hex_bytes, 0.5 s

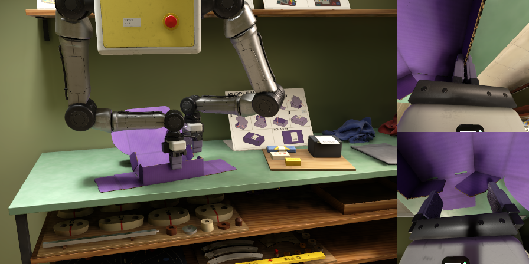R -32 443 1506, -1 100 2, -39 -2 92, 94. L -92 472 1346, 1 100 0, 40 0 -92, 3. Base. Camera 534, 0 25 97, 100 1 0

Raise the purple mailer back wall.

80C61484A800800800011800800800800800800FFF800800800
